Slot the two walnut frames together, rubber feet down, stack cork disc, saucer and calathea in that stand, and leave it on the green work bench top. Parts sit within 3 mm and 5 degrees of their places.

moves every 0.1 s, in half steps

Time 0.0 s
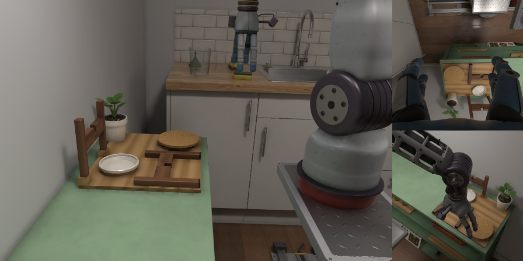C521 R535541492500600500500500400126t518426647i518574647m482574647r482426647e571438414

hold
R494500498500502500500t500504500i500496500m500496500r500504500
R486498495500506500500t500507500i500493500m500493500r500507500
R469498488500510500500t500510500i500490500m500490500r500510500
R455498483500516500500t500510500i500490500m500490500r500510500
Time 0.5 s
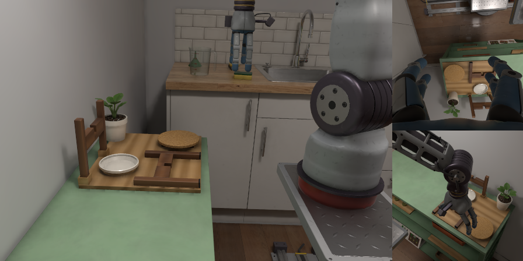C521 R531541490500600500495500400114t518435647i518565647m482565647r482435647e571438414

R439502478500522500500t500509500i500490500m500490500r500510500
R430504474500526500500t500507500i500489500m500489500r500511500
R424506470498528500500t500505500i500489500m500489500r500511500
R424510470498528500500t500505500i500489500m500489500r500511500
R424512472498528498500t500506500i500489500m500489500r500511500
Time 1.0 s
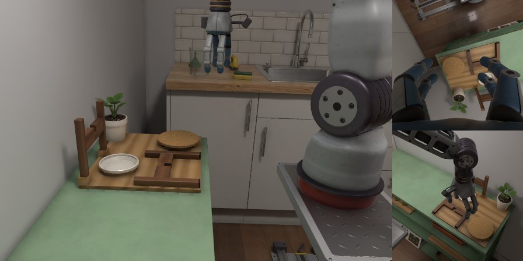C521 R515542484501600500475500403090t518445647i518551647m482551647r482449647e566439415

R424512472498528498500t500507500i500489500m500489500r500511500
R424514472498528498500t500508500i500489500m500489500r500511500
R424514470498530500500t500509500i500489500m500489500r500511500
R424514470500530500500t500509500i500490500m500490500r500510500
R424514470500530500500t500509500i500495500m500495500r500505500
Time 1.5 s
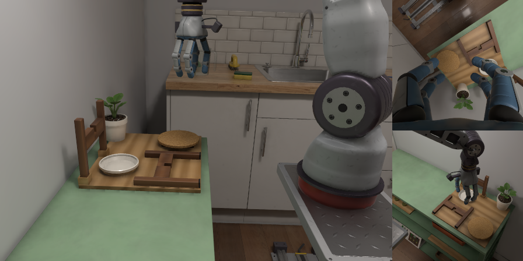C521 R494546476503600498449500414060t518458647i518534647m482534647r482466647e556441419

R424514472500532498500t500509500i500496500m500496500r500504500
R424516472500532498500t500505500
R424516472500532500500t500505500
R424516470500532500500t500502499i500497499m500497499r500503499
R424514470500534500500t500507499i500490498m500490498r500510498
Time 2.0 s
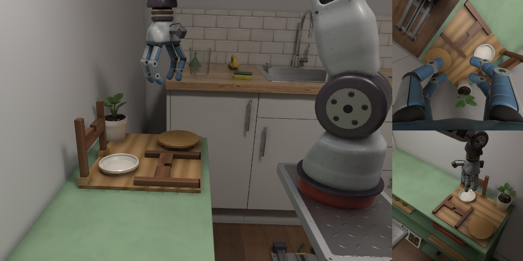C521 R475550469504600498427501432048t518467647i518530647m482530647r482470647e545445422

R424514470502534500500t500502500i500500499m500500499r500500499
R426516472502534502500t500502500i500502500m500502500r500498500
R426516472502534502500i500505501m500505501r500495501
R428516472502536502500
R428516472502536502500
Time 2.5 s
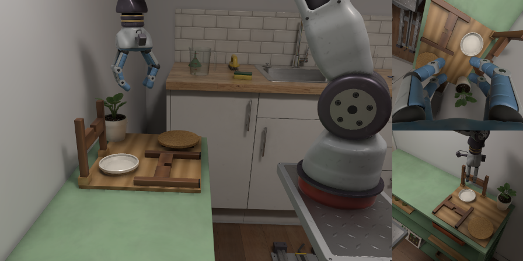C521 R456554461503600499410502457045t518469646i518531647m482531647r482469647e532450423

R430516474502534504500
R430516474502534504500
R432518474500534504500
R432522474500534502500
R439522478500532502500
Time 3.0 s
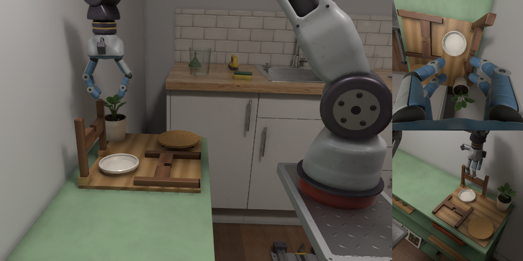C521 R439558455501600499401501486045t518469646i518531647m482531647r482469647e521457423

R445522479502530502500
R457518484500526502500
R469514488500518502500
R484508493500510502500
hold
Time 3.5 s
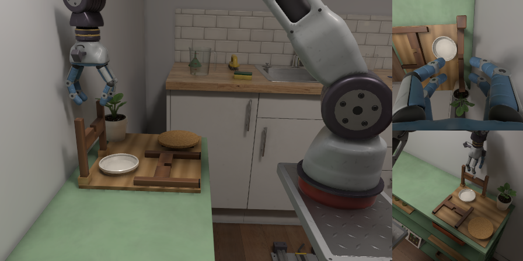C521 R431562451500600500400500503045t518469646i518531647m482531647r482469647e513462422

hold
hold
R498508500t500502500i500498500m500498500r500502500
R496516500500498500500t500505500i500495500m500495500r500505500
R490532499i500495500m500495500r500505500
R490542497i500495499m500495499r500505499
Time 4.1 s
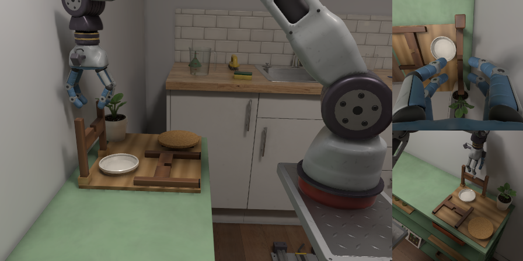C521 R430565451500600500400500502038t518473646i518527647m482527647r482473647e512464423

R490554497500498500500t500513496i500481494m500481494r500519494
R494556498t500501500i500497500m500497500r500503500
R496558500i500502501m500502501r500498501
R498554500
R500548500
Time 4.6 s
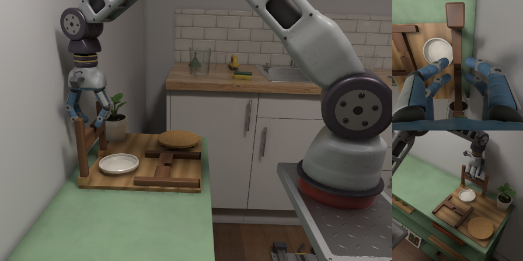C521 R428579451500600500400500501031t518476646i518523646m482523646r482477646e506469424

R500538500
R500524500
R500514500
R500506500
hold
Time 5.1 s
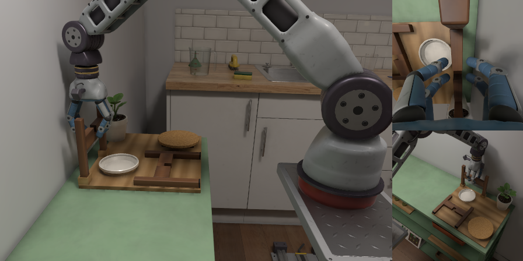C521 R428585451500600500400500501033t518475646i518524646m482524646r482476646e504471425

hold
Rt500503500i500497500m500497500r500503500
Rt500504500i500496500m500496500r500504500
Rt500504500i500496500m500496500r500504500
Rt500504500i500496500m500496500r500504500
Rt500504500i500496500m500496500r500504500
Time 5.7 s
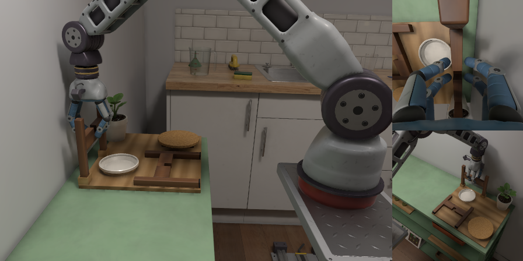C521 R428585451500600500400500501025t518480646i518520646m482520646r482480646e504471425

Rt500504500i500496500m500496500r500504500
Rt500504500i500496500m500496500r500504500
Rt500504500i500496500m500496500r500504500
Rt500504500i500496500m500496500r500504500
Rt500499500i500501500m500501500r500502500
Rt500512495i500481492m500481492r500518492
Rt500525486i500464479m500464479r500535479
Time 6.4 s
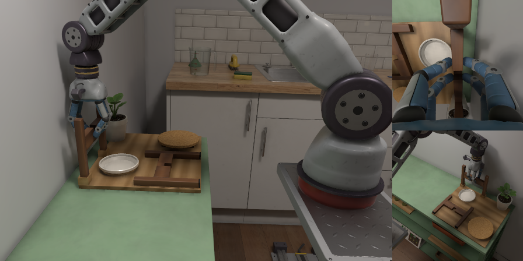C521 R428585451500600500400500501015t518485646i518516646m482516646r482485646e504471425

Rt500534478i500454466m500454466r500545466
Rt500533479m500455467
Rr500544468
Ri500456468
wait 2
R500490500
R500480500
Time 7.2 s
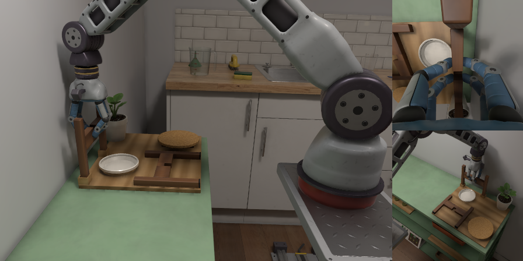C521 R428585451500600500400500501011t518487645i518514646m482514645r482487645e504471425

R502464500
R504452496500502500500
R511446481500506500500
R520452465500512500500
R535466440500520500500
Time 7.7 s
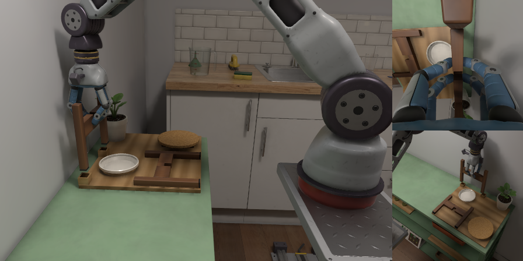C521 R430574448499600500400499505011t518487645i518514646m482514645r482487645e510465422

R548482421500524500500
R557496407500526500500
R558504402500528500500
R558510400500528500500
R558512400498526500500
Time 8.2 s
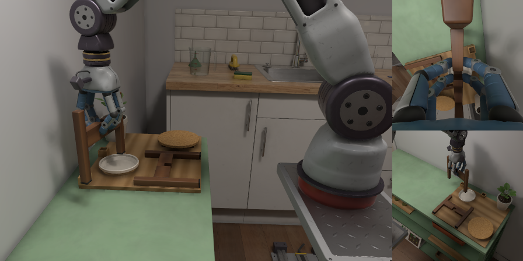C521 R444573425499600501404499528011t518487645i518514646m482514645r482487645e520455410

R560514402498524502500
R558516402498524502500
R555524409498522500500
R548534421498520498500
R535540442498514498500
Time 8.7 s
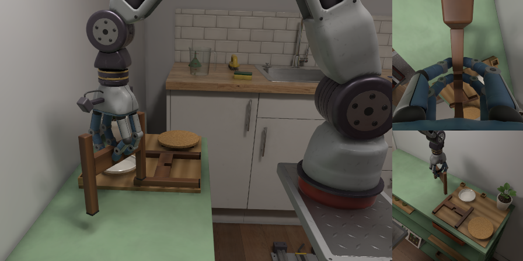C521 R458578402498600500411498546011t518487645i518514646m482514645r482487645e528450400

R522542461500510500500
R511536481
R506524494
R500512500
hold
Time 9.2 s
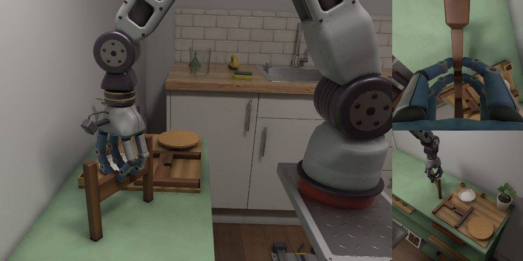C521 R461586397498600500414498550011t518487645i518514646m482514645r482487645e525451398

hold
hold
R500500500498500498500
hold
R500500500500498498500
R500502500
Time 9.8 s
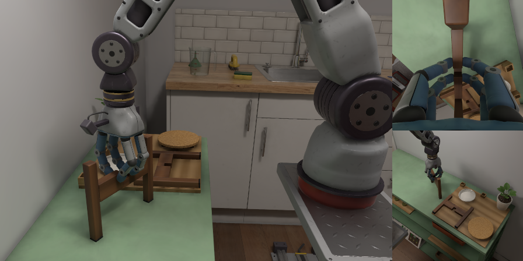C521 R461586397499600500413499550011t518487645i518514646m482514645r482487645e524452398

R500504500t500531481i500455467r500543469
R500506500
R500506500
R500508500
R500500500
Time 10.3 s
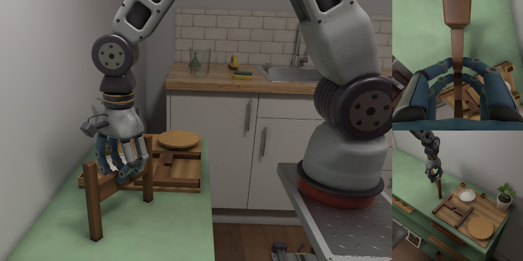C521 R461587397499600500413499549011t518487645i518514646m482514645r482487645e523452398

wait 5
Rt500528483i500458471m500459471r500540473
Rt500514494i500479490m500479490r500520491
Rt500499500i500499500m500499500r500501500
Ri500501500m500501500r500499500
hold
Rt500500499
Rt500499500i500501500m500501500r500499500
Rt500494500i500506500m500506500r500495500
Rt500490501i500510500m500510500r500491500
Ri500508500
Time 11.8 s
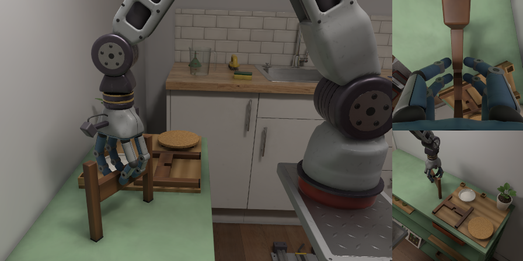C521 R461587397499600500413499549025t518479646i518521646m482520646r482480646e523452398

Rt500496501m500505501r500495501
hold
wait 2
R500490500
R500480500
R500462500
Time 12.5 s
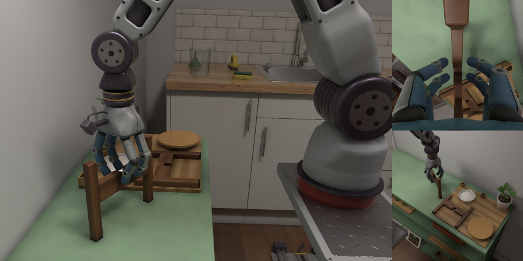C521 R461585397499600500413499549034t518475647i518525646m482525647r482475647e525451398

R502448500500504502500
R502436502498512504500
R504432506498520506500
R505434514499530510500
R507436520499540512500
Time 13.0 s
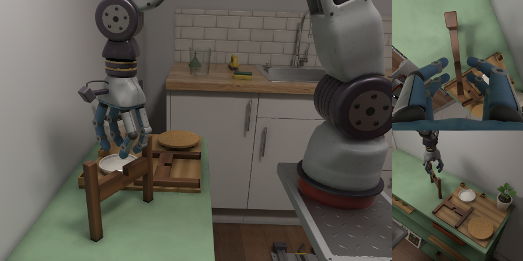C521 R461570398494600499420496560034t518475647i518525646m482525647r482475647e537445399

R510448529497548512500
R512460537497550510500t500498500i500501501m500501500r500498500
R513474547496552508500t500494500i500505501m500505500r500495500
R515482551496552506500t500491500i500508500m500508500r500491500
R515492555494552504500t500491500i500509500m500509500r500490500
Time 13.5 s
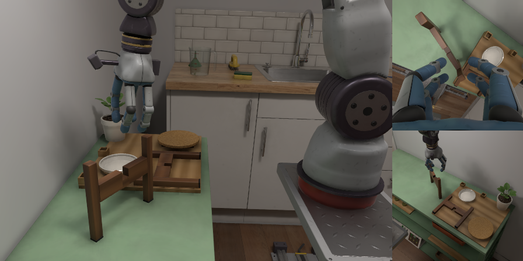C521 R464561408486599501454493588043t518470647i518529647m482529647r482471647e549441401

R515498555494552502500t500494500
R515506555496552500500
R515508555496550500500
R515512557496550500500
R515514557496552500500m500501500
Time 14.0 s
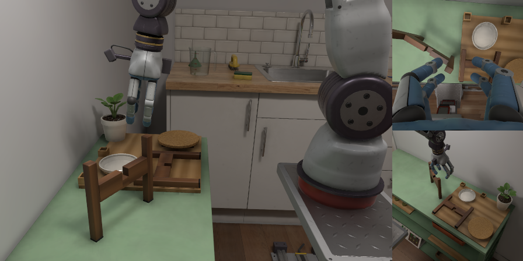C521 R468561422485599502497497600055t518464647i518535647m482535647r482464647e550441405

R515516555496552500500
R515516553494552500500
R515518553494552500500
R515518553496552498500
R513522553496552498500
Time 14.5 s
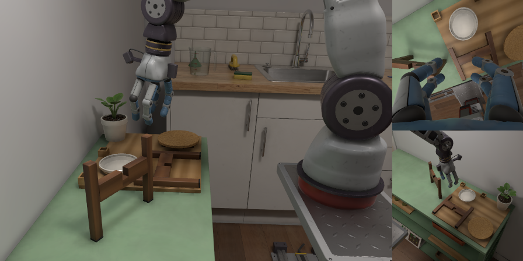C521 R472566436487599504541502591055t518464647i518535647m482536647r482464647e548442410

R513524553496552498500
R513526553496552500500
R515528551496552498500
R513530551494552498500
R513534549494550498500
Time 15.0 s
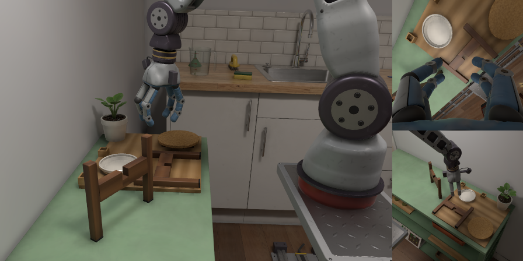C521 R475572449490599504577505563055t518464647i518535647m482536647r482464647e543444416

R511540545496550496500
R510546541496552494500
R508552538494552494500
R508556532494550494500
R505560524496546494500
